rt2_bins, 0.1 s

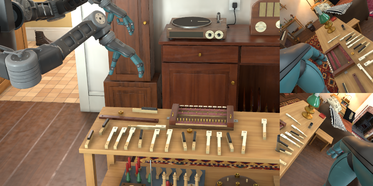R 586 -61 406, 0 0 -100, 100 0 0, 96, tips 15 -12 123, 21 106 124, 4 106 125, -13 107 122. L 465 373 440, 0 0 -100, -100 0 0, 96, tips 15 12 123, 24 -105 124, 6 -106 125, -10 -40 66. Base. Camera 949 -1675 1019, -18 90 -39, 98 17 -4

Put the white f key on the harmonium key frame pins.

0 128 128 128 128 128 128 0 128 128 128 128 128 128 128 128 128 128 128 128 128 128 128 128 128 128 0 128 128 128 128 128 128 128 128 128 128 128 128 151 129 128
